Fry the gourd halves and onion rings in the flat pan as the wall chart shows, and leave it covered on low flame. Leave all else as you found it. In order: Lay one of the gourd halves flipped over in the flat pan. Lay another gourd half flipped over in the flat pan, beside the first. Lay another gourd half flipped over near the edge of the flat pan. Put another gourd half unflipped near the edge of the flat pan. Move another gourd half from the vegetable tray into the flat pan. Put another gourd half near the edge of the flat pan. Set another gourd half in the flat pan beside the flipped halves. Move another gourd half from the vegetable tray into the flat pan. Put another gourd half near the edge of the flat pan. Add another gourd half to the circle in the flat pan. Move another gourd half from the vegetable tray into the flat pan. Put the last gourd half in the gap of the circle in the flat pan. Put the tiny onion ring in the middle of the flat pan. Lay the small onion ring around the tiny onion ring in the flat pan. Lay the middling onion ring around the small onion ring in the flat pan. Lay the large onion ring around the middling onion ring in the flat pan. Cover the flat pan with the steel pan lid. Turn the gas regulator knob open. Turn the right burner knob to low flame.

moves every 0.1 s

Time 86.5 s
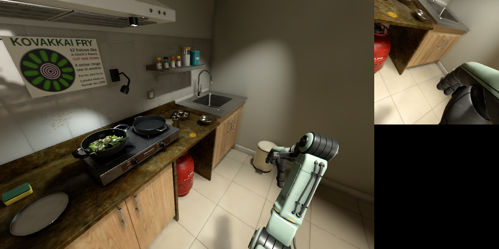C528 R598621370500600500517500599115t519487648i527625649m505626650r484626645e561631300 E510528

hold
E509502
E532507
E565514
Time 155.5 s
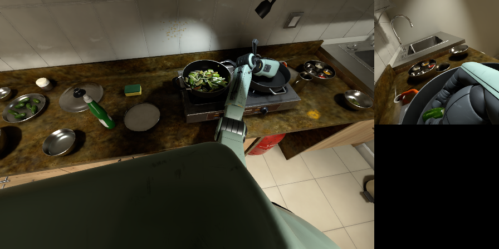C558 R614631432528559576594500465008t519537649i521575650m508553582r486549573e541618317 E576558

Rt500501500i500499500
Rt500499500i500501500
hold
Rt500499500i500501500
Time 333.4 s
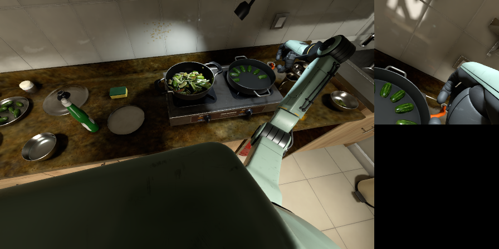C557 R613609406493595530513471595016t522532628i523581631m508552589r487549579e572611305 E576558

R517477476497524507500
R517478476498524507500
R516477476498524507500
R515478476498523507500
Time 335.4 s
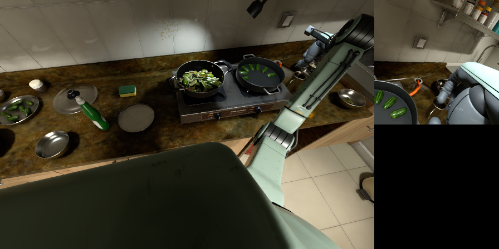C558 R623594391494596529563481575016t522532628i523581631m508552589r487549579e574609305 E576558

B470500499
B467500498
B465500498
B463500498
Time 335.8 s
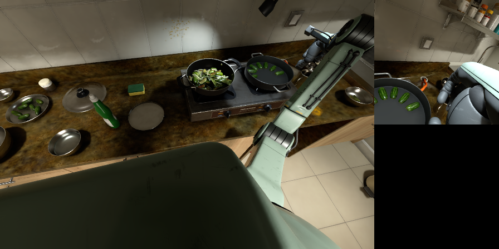C558 R623594391494596529563481575016t522532628i523581631m508552589r487549579e575609305 E576558

B461500498
B458500498
B455500498
B453500498
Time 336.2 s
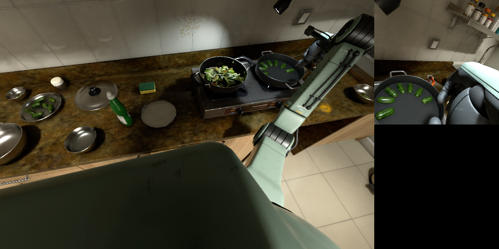C558 R623594391494596529563481575016t522532628i523581631m508552589r487549579e575609305 E576558

B452500498
B450500498
B448500498
B446500498
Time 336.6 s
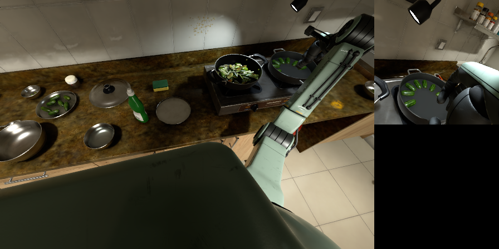C558 R623594391494596529563481575016t522532628i523581631m508552589r487549579e576609306 E576558

B444500498
B443500497
B441500497
B440500497
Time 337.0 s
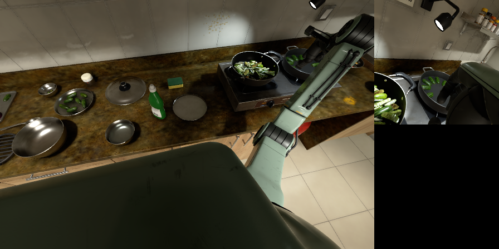C558 R623594391494596529563481575016t522532628i523581631m508552589r487549579e576609306 E576558

B439500497
B437500497
B436500497
B435500497
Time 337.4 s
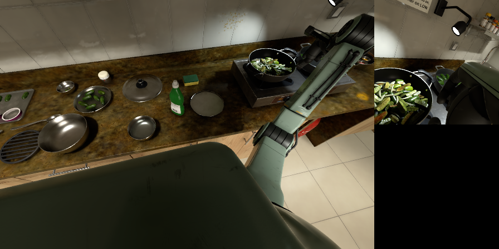C558 R623594391494596529563481575016t522532628i523581631m508552589r487549579e576609306 E576558

B434500497
B434500497
B433500497
B433500497
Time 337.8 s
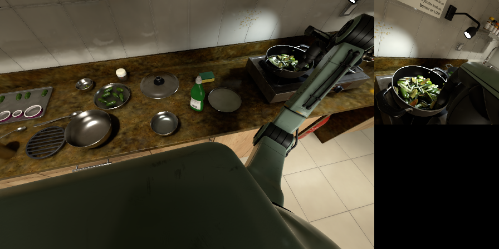C558 R623594391494596529563481575016t522532628i523581631m508552589r487549579e573609305 E576558

B432500497
B432500497
B432500497
B431500497
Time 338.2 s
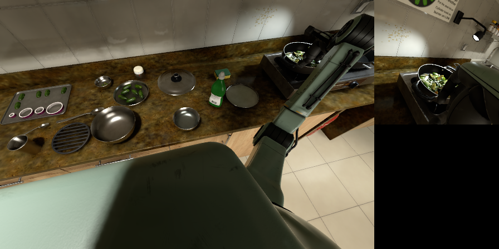C558 R623594391494596529563481575016t522532628i523581631m508552589r487549579e577609306 E576558

B431500497
B432500497
B433500497
B433500497
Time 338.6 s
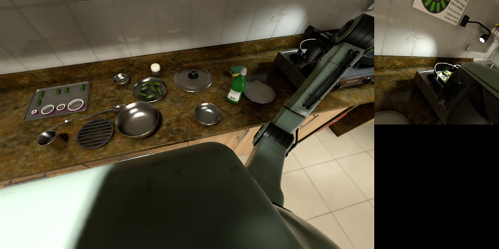C558 R623594391494596529563481575016t522532628i523581631m508552589r487549579e573609305 E576558

B433500497
B434501497
B434501497
B436500499
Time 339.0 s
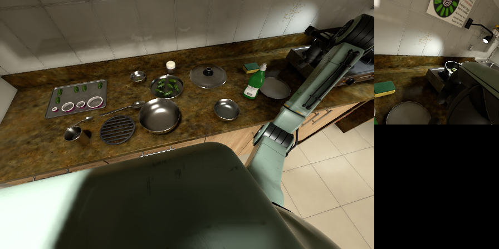C557 R623594391494596529563481575016t522532628i523581631m508552589r487549579e577609306 E576558

B437500500
B438500498
B439500497
B440500497
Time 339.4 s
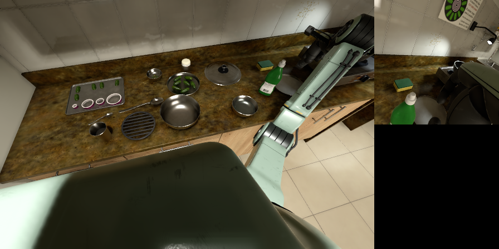C558 R623594391494596529563481575016t522532628i523581631m508552589r487549579e576609306 E576558

B442500497
B443500497
B445500497
B447500498
